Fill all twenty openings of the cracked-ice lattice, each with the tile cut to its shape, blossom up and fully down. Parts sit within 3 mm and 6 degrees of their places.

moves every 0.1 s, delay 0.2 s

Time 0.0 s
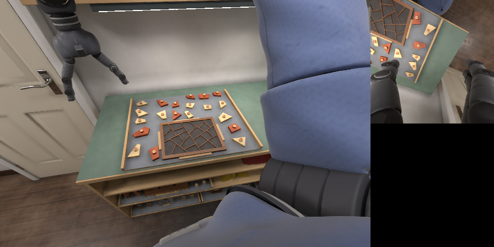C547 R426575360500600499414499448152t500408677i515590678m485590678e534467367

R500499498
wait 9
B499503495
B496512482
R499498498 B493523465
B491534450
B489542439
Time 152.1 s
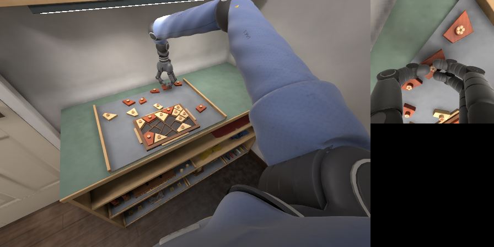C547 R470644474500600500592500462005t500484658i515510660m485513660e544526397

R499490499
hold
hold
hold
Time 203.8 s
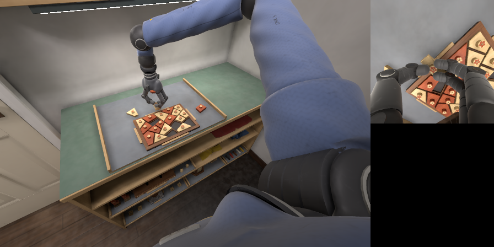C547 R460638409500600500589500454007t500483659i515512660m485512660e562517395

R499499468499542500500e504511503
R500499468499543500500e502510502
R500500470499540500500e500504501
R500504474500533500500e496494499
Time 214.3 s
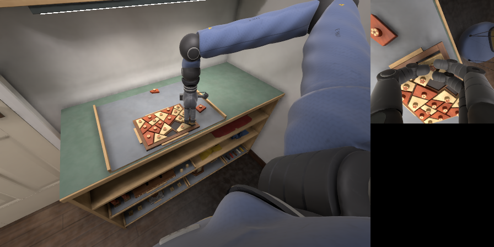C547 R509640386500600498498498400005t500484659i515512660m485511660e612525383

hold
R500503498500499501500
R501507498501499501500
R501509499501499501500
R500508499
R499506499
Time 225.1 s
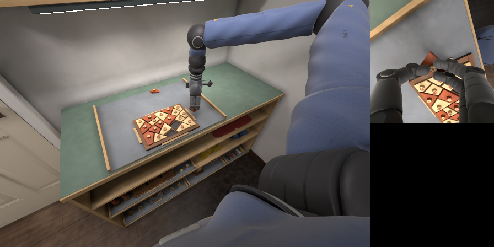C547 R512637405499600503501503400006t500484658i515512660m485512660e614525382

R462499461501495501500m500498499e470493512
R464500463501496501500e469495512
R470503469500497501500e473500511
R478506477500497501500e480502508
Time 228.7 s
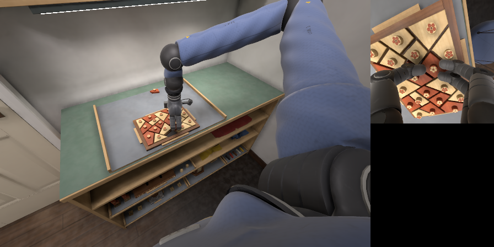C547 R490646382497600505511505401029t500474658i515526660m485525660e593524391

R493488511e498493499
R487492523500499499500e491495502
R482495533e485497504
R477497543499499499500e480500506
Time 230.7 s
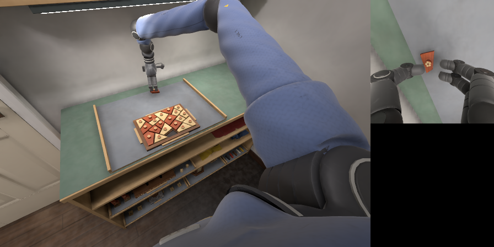C547 R449643463500600499517499401029t500473658i515525660m485525660e531528396

R499499500
hold
hold
hold
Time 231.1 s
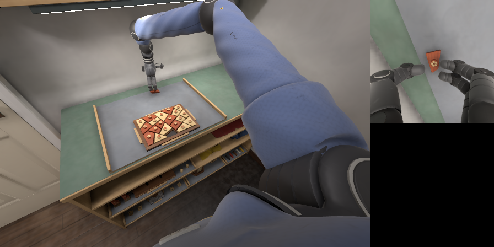C547 R448643465500600500517500401029t500473658i515525660m485525660e530528396

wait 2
R502505498t500507500i500496500m500495500
R504511497
R504513497i500496500m500495500
R502509498t500503500i500496500m500495500
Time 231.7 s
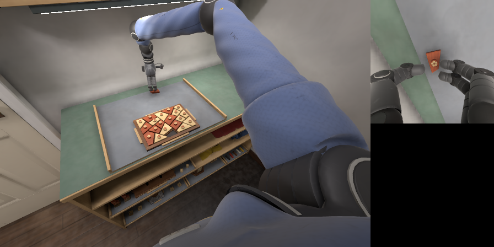C547 R448645465500600500517500401025t500476658i515524660m485524660e531529397

R500505498t500502500i500496500m500495500
R500501498i500496500m500495500
Rt500503500i500496500m500495500
Rt500503500i500496500m500495500
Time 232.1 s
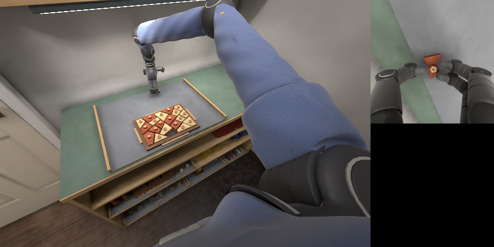C547 R449649464500600500517500401015t500481659i515519660m485518660e532531397

Rt500504500i500496500m500495500
Rt500504500i500496500m500495500
Rt500500499i500501500m500500499
R500498499t500501498i500499499m500499499
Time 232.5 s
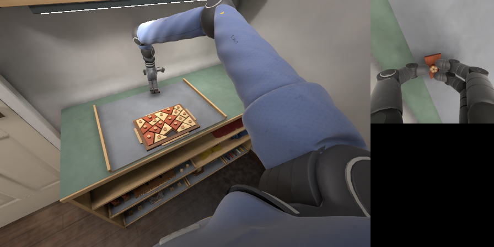C547 R449649464500600500517500401008t500484659i515515660m485513660e532531397

R500498499
R499497498t500502499i500498499m500498499
R499495498e492499499
R500493499t500501500
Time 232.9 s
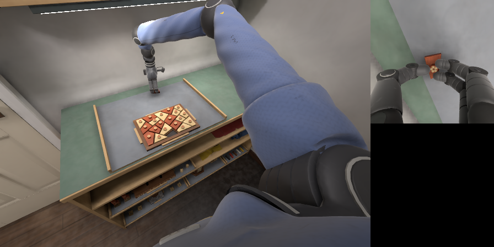C547 R449649464500600500517500401008t500484658i515515660m485513660e532531397

R500489499
R500487498
R499485498
R500485498
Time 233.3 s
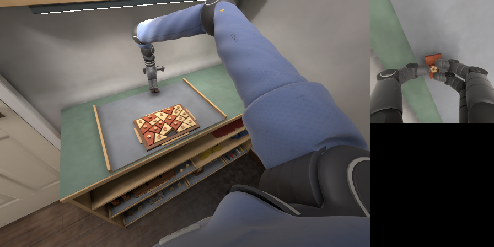C547 R449646465500600500517501401007t500484658i515515660m485512660e532528396

R500487498
R500491498
R500495499
hold
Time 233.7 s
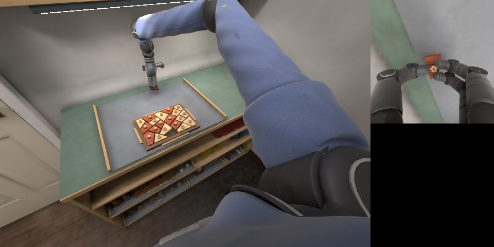C547 R449641464499600500517501401007t500484658i515515660m485512660e532526396

Rm500499500
R499498498
hold
Ri500499500
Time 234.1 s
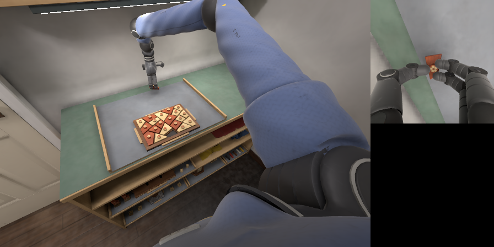C547 R449641464500600500517500401007t500484658i515514660m485512660e532526396

R501497495500499500500
R504495489
R508495478500497500500
R513496464500496499500t500502499
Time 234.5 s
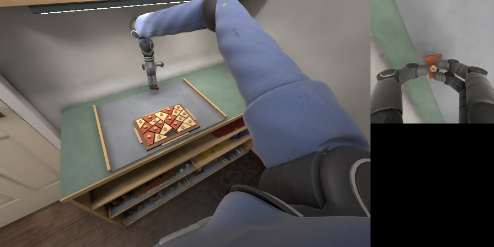C547 R449640463500600500518500402007t500484658i515514660m485512660e534525396

R517498452501494499500
R520499442500493500500i500498499m500499499e543491499
R522497437500492500500m500498499
R522492436500492499500
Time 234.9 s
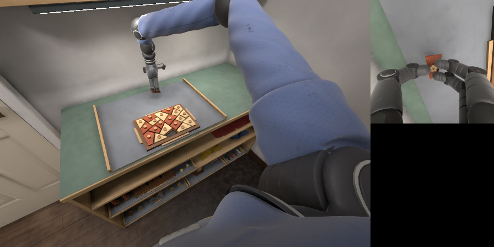C547 R455639448500600502524502403006t500485658i515514660m485512660e550521396

R522491436499492499500
R522495436499493499500e531495496
R523499436499493499500e528495495
R522499436499492499500e525496495
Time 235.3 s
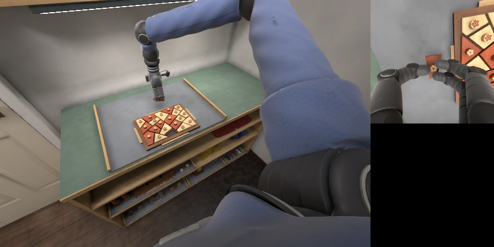C547 R464637422500600504535503406005t500485658i515514660m485511659e566516394

R522499435499492499500e522500496
R522499436499492499500e520499496
R522499436499492498500
R521499439499493498500
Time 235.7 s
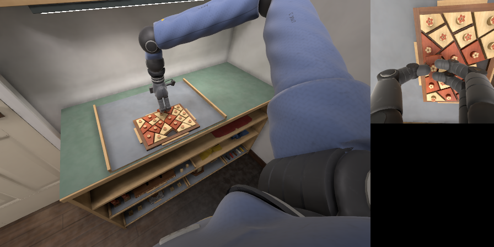C547 R474637396500600505545504411005t500485658i515514660m485511659e576514392

R518501446499494499500e509500498
R514505458499495499500
R510507471499496499500
R505508483
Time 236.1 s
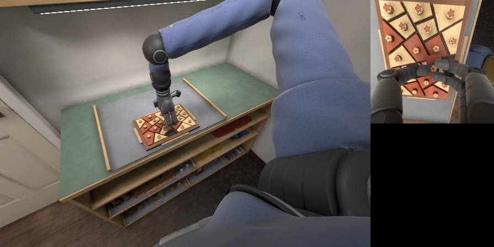C547 R482637373501600506554504416005t500485658i515514660m485511659e579513391

R502506492m500499500
hold
R500500498
hold
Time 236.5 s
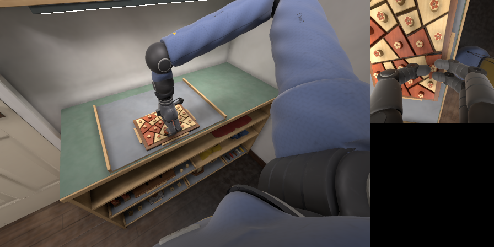C547 R484641367501600505556503417005t500485658i515514660m485511660e579515392

hold
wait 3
R500503498501497498500
R500507498503495497500
R499508498503496497500
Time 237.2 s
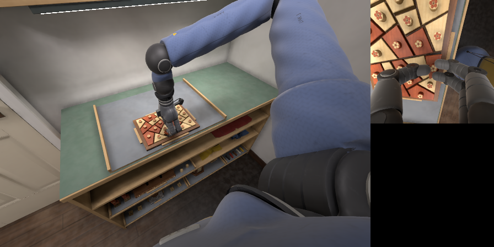C547 R484641367502600505556503417005t500485658i515514660m485511660e578515392

R500507498
R500505499
R500504499
R500502499
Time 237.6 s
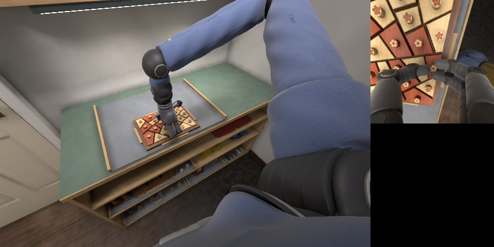C547 R485645367504600507560503420005t500485658i515514660m485511660e574516393

hold
hold
Rm500498499
hold
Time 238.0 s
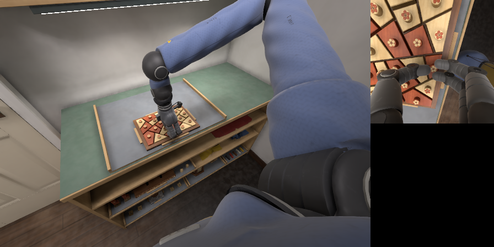C547 R484645367504600508560503420005t500485657i515514659m485511660e573517394

hold
Ri500499500m500499500
Rt500501500i500499500m500500501
R501499500t500498500i500502500m500502500
Rt500497500i500503500m500503500
Rt500495500i500505500m500505500
Rt500492500i500509500m500512500
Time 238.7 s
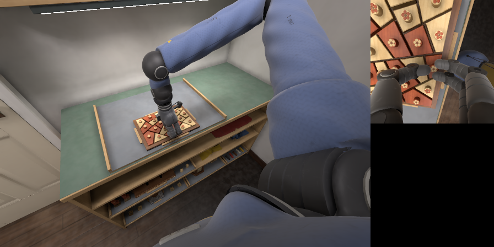C547 R485645367504600508560503420007t500484657i515515659m485512659e573517394

R500499499t500492501i500509501m500516501
R499497498m500515501
R499489498t500496501m500506501
R499482499i500501500m500499500e508490496
